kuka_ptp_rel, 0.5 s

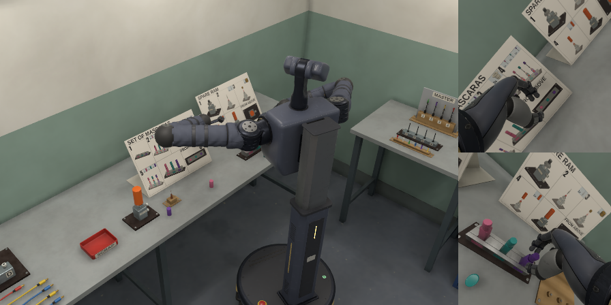R joints 80 48 -107 112 36 -47 67, 522 -134 98, 3 3 -100, 92 38 4, 26, tips 15 26 124, 24 67 125, 7 67 125, -10 41 63, -22 40 57. L joints 104 72 -123 129 43 -56 75, 468 280 170, 0 -1 -100, -100 0 0, 31, tips 15 -24 125, 24 -70 125, 7 -70 125, -10 -41 66, -22 -39 60. Torso joints 725. Base. Camera -1286 996 1494, 72 -36 -59, -45 -89 0

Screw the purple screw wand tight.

R: PTP_REL {A1 14.58, A2 -3.27, A3 -18.16, A4 -8.52, A5 42.45, A6 24.87, A7 -53.87}
R: GRIP(25.3)
R: SET_index({index_x 0.0, index_y -0.8, index_z -1.0})
R: SET_ring({ring_x 0.1, ring_y 0.2, ring_z 2.5})
R: SET_little({little_x 1.1, little_y -0.6, little_z 1.5})
L: PTP_REL {A1 0.11, A2 0.01, A3 0.04, A4 0.11, A5 0.10, A6 -0.14, A7 -0.02}
